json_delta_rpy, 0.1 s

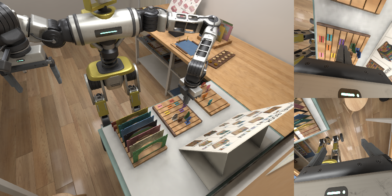R 298 -286 339, 0 0 -100, 0 -100 0, 110. L 383 289 100, 0 0 -100, 99 13 0, 1. Base. Camera 795 -110 700, -62 27 -73, 38 92 2

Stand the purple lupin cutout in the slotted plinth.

{"left": {"position": {"x": 0.1, "y": -0.4, "z": -5.6}, "grip": 0.00}}
